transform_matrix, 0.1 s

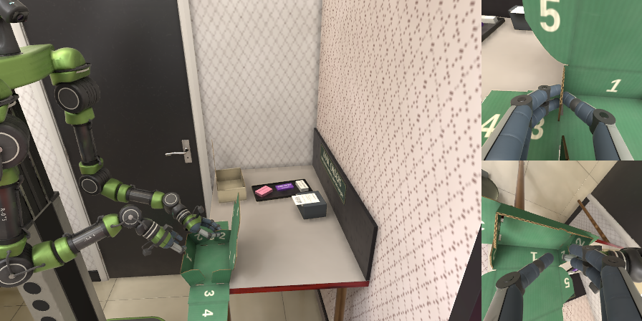R 428 -39 994, 38 52 -77, -62 76 20, 24, tips 0 -21 146, 12 20 147, -12 20 147. L 556 102 920, 85 0 -53, 0 -100 0, 0, tips 0 6 145, 12 -7 147, -12 -7 146. Base. Camera 693 -974 1797, -2 89 -45, 100 -2 -6
right matrix: -0.685 -0.621 0.381 0.428 -0.401 0.757 0.515 -0.039 -0.608 0.200 -0.768 0.994; gripper: 0.024; thumb: 0.000 -0.021 0.146; index: 0.012 0.020 0.147; middle: -0.012 0.020 0.147
left matrix: 0.529 0.002 0.849 0.556 0.000 -1.000 0.002 0.102 0.849 -0.001 -0.529 0.920; gripper: 0.000; thumb: 0.000 0.006 0.145; index: 0.012 -0.007 0.147; middle: -0.012 -0.007 0.146
base: 0.000 0.000 0.000

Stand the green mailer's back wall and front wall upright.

right matrix: -0.520 -0.786 0.335 0.424 -0.678 0.618 0.398 -0.038 -0.520 -0.020 -0.854 0.984; thumb: 0.000 -0.020 0.145; index: 0.012 0.019 0.147
left matrix: 0.530 0.002 0.848 0.556 0.002 -1.000 0.002 0.102 0.848 0.000 -0.530 0.918; thumb: 0.000 -0.017 0.131; index: 0.012 0.015 0.135; middle: -0.012 0.012 0.135
